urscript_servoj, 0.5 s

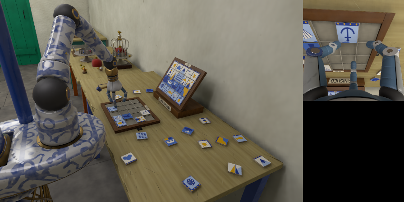R joints -72 45 -28 105 28 32 -35, 381 358 56, 12 2 -99, 46 89 7, 72, tips 0 -44 147, 38 22 147, -38 22 147. Torso joints 584. Base. Camera 91 -673 626, 40 79 -47, 90 -43 4
servoj([-1.2493, 0.7810, -0.4808, 1.8360, 0.4942, 0.5504, -0.6038])
rq_move(126)
set_thumb([0.000, -0.044, 0.147])
set_index([0.038, 0.022, 0.147])
set_middle([-0.038, 0.022, 0.147])
set_torso([0.584])
set_base([0.000, 0.000, 0.0000])

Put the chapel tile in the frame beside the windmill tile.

servoj([-1.2763, 0.9706, -0.5122, 1.4011, 0.4209, 0.7304, -0.5738])
set_middle([-0.038, 0.021, 0.147])
set_base([0.000, 0.000, 0.0001])
